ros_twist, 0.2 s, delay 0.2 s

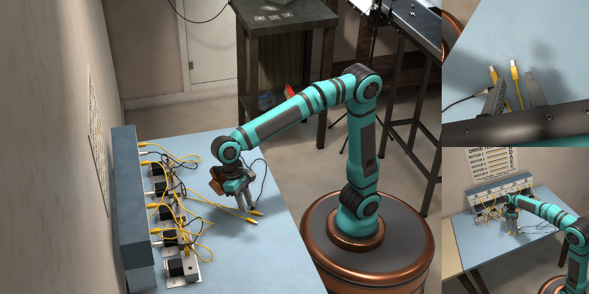R 635 160 75, -21 32 -92, 77 64 5, 32. Base. Camera 1071 1380 1283, -22 -77 -59, -95 31 -4

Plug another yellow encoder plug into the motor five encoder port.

twist: {linear: {x: -0.019, y: 0.018, z: -0.073}, angular: {x: 0.05, y: 0.21, z: 0.09}}
gripper: {position: 0.032}
cmd_vel: {linear: {x: 0.000, y: 0.000}, angular: {z: 0.00}}
